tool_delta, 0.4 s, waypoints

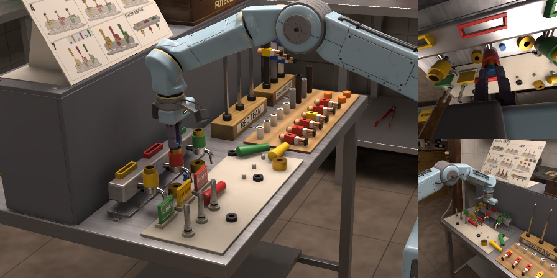R -107 624 1457, 0 100 0, 45 0 89, 15. Base. Camera 741, -2 39 92, 100 4 0

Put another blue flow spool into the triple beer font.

R500500503500500500495 B500500500
